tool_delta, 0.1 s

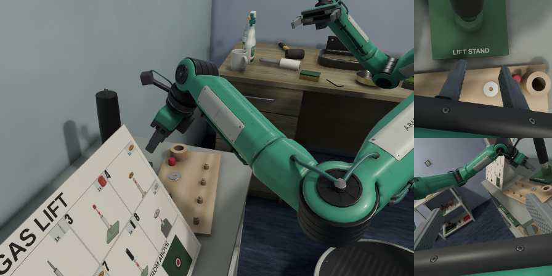R 341 202 1097, -48 7 -87, -82 31 48, 110. L -107 424 701, -46 87 16, 34 1 94, 44. Camera 549, 2 50 86, 100 -4 0

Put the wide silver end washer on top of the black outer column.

R500500500500500500500 L465522530504499493500
